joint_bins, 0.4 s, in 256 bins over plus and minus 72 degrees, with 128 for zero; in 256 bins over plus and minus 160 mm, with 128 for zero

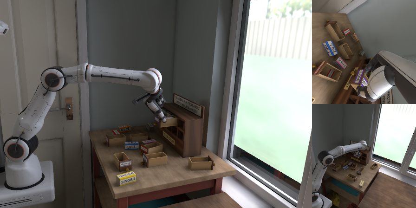R joints 18 22 72 21 88 -154, 733 -51 196, 53 -1 -85, 0 100 -1, 29, tips 20 32 176, 21 101 178, 9 64 89, -14 61 79, -31 59 72. Torso joints 374. Base. Camera 193 -1229 600, 39 89 -25, 92 -39 3

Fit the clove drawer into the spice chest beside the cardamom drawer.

128 131 124 127 129 129 25 128 128 128 128 128 128 128 128 128 128 128 128 128 128 128 128 128 128 128
